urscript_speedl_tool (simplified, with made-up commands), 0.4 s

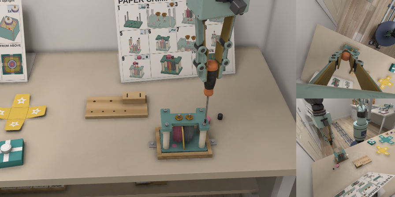R 152 579 824, 1 100 -1, -95 0 -32, 29. Base. Camera 869, 0 63 77, 100 0 0

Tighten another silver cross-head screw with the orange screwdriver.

speedl(in_tool([0.003, -0.003, 0.000, 0.00, -0.01, 1.51]), a=5)
rq_move(226)
set_base([0.000, 0.000, 0.000])
